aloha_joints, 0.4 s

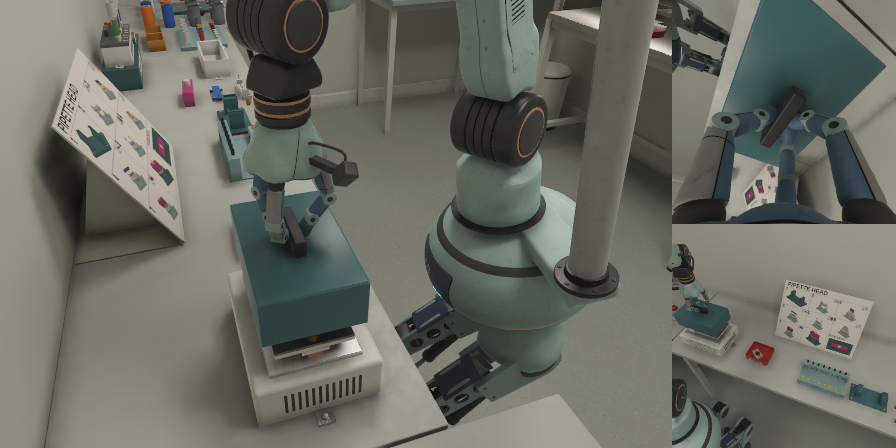R joints -34 0 109 -7 61 28, 325 213 218, 1 0 -100, 99 17 1, 9, tips 0 -17 145, 5 9 142, -5 9 141. Torso joints 192. Base. Camera 343 715 587, -12 -80 -59, -99 15 0
[-0.601, 0.003, 1.908, -0.128, 1.073, 0.482, 0.06, 0.000, -0.017, 0.145, 0.005, 0.009, 0.142, -0.005, 0.009, 0.141, 0.192, 0.000, 0.000, 0.000]

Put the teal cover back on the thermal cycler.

[-0.586, 0.042, 1.982, -0.130, 0.950, 0.481, 0.23, 0.000, 0.018, 0.121, -0.025, -0.014, 0.109, 0.023, -0.013, 0.110, 0.192, 0.000, 0.000, 0.000]
